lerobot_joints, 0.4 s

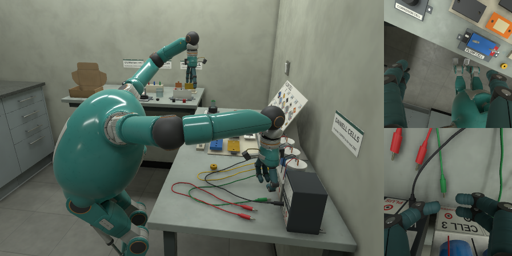R joints 125 99 -96 80 -73 88 103, 517 -508 56, 6 2 -100, 11 99 2, 22, tips 0 -20 129, 12 19 130, -12 19 131. L joints 145 81 -78 97 -58 113 -35, 438 249 242, -1 0 -100, 0 -100 0, 126, tips 0 75 145, 12 -74 147, -12 -74 147. Torso joints 380. Base. Camera 123 -1148 535, 21 91 -37, 98 -22 0
{"right_j1.pos": 124.7, "right_j2.pos": 98.7, "right_j3.pos": -95.8, "right_j4.pos": 80.4, "right_j5.pos": -73.2, "right_j6.pos": 88.2, "right_j7.pos": 103.5, "right_grip.pos": 17, "right_thumb_x.pos": 0.0, "right_thumb_y.pos": -20.0, "right_thumb_z.pos": 129.0, "right_index_x.pos": 11.5, "right_index_y.pos": 18.9, "right_index_z.pos": 130.4, "right_middle_x.pos": -11.5, "right_middle_y.pos": 18.9, "right_middle_z.pos": 130.6, "left_j1.pos": 145.1, "left_j2.pos": 80.7, "left_j3.pos": -77.8, "left_j4.pos": 97.4, "left_j5.pos": -57.8, "left_j6.pos": 113.5, "left_j7.pos": -34.8, "left_grip.pos": 100, "left_thumb_x.pos": 0.0, "left_thumb_y.pos": 75.1, "left_thumb_z.pos": 145.4, "left_index_x.pos": 11.5, "left_index_y.pos": -74.0, "left_index_z.pos": 146.6, "left_middle_x.pos": -11.5, "left_middle_y.pos": -74.0, "left_middle_z.pos": 146.6, "t1.pos": 379.9, "forward.pos": 0.0, "left.pos": 0.0, "turn_left.pos": 0.0}

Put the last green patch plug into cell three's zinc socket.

{"right_j1.pos": 124.4, "right_j2.pos": 99.9, "right_j3.pos": -95.7, "right_j4.pos": 81.2, "right_j5.pos": -74.5, "right_j6.pos": 88.4, "right_j7.pos": 102.2, "right_grip.pos": 17, "right_thumb_x.pos": 0.0, "right_thumb_y.pos": -20.5, "right_thumb_z.pos": 129.6, "right_index_x.pos": 11.5, "right_index_y.pos": 19.2, "right_index_z.pos": 130.2, "right_middle_x.pos": -11.5, "right_middle_y.pos": 18.4, "right_middle_z.pos": 130.3, "left_j1.pos": 145.1, "left_j2.pos": 80.7, "left_j3.pos": -77.9, "left_j4.pos": 97.3, "left_j5.pos": -57.8, "left_j6.pos": 113.5, "left_j7.pos": -34.9, "left_grip.pos": 100, "left_thumb_x.pos": 0.0, "left_thumb_y.pos": 75.1, "left_thumb_z.pos": 145.4, "left_index_x.pos": 11.5, "left_index_y.pos": -74.0, "left_index_z.pos": 146.6, "left_middle_x.pos": -11.5, "left_middle_y.pos": -74.0, "left_middle_z.pos": 146.6, "t1.pos": 379.9, "forward.pos": 0.1, "left.pos": 0.0, "turn_left.pos": 0.0}
